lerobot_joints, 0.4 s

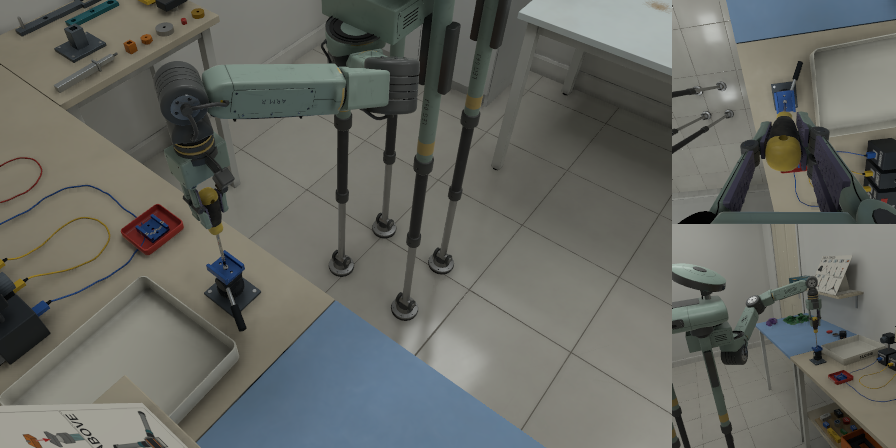R joints -56 119 80 80 63 104 -112, 746 100 264, 0 0 -100, 99 -13 0, 31. Torso joints 611. Base. Camera 1116 716 1025, -48 -43 -76, -65 76 -1
{"j1.pos": -56.4, "j2.pos": 118.9, "j3.pos": 79.9, "j4.pos": 79.5, "j5.pos": 62.7, "j6.pos": 103.7, "j7.pos": -111.9, "grip.pos": 26, "t1.pos": 611.0, "forward.pos": 0.0, "left.pos": 0.0, "turn_left.pos": 0.0}

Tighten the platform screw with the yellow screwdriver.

{"j1.pos": -56.7, "j2.pos": 120.8, "j3.pos": 82.5, "j4.pos": 79.9, "j5.pos": 60.4, "j6.pos": 101.5, "j7.pos": -153.1, "grip.pos": 18, "t1.pos": 610.6, "forward.pos": 0.1, "left.pos": 0.0, "turn_left.pos": 0.0}
